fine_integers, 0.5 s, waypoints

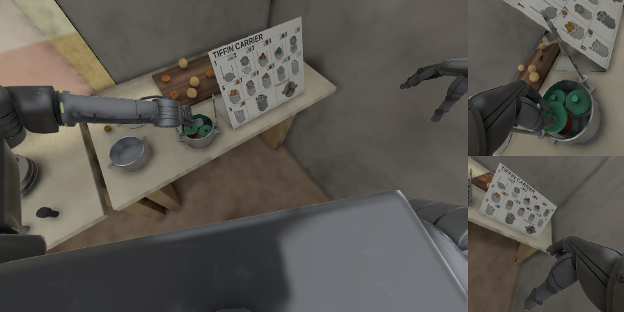R 322 -467 336, 0 0 -100, 100 0 0, 81, tips 13 -11 103, 18 89 104, 3 90 105, -11 90 102, -24 88 86. L 536 81 95, 0 0 -100, -99 15 0, 2, tips 14 -29 104, 13 -50 105, 5 -38 53, -9 -36 47, -18 -35 43. Base. Camera 115 -13 618, 45 -8 -89, -17 -98 0
32178,-46676,33610,-22192,-22195,4,8060,1265,-1052,10324,1775,8899,10427,331,8962,10528,-1055,8990,10218,-2365,8785,8576,53556,8067,9485,20427,-23858,-17,195,1350,-2925,10393,1344,-4991,10502,526,-3770,5312,-865,-3582,4685,-1825,-3471,4274,0,0,0

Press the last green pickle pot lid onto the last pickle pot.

32160,-46598,33658,-22200,-22203,7,8060,1263,-1051,10325,1776,8898,10428,330,8961,10529,-1056,8989,10218,-2366,8784,8576,53522,7870,9085,21473,-23229,153,0,1442,-3974,10107,1478,-3970,10153,523,-3771,5302,-802,-3452,4806,-1766,-3396,4337,36,-1,0
